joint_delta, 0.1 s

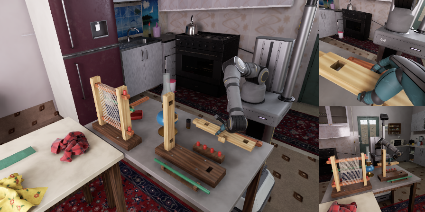R joints 14 63 42 78 -47 106 -132, 430 -9 892, 2 -57 -82, -100 -3 0, 44, tips 12 10 104, 17 66 105, 3 67 105. Torso joints 570. Base. Camera 1288 391 1532, -64 -61 -47, -67 74 -4

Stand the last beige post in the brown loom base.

R500500501499501501500485t503531492i500479495m500488497 B500500500
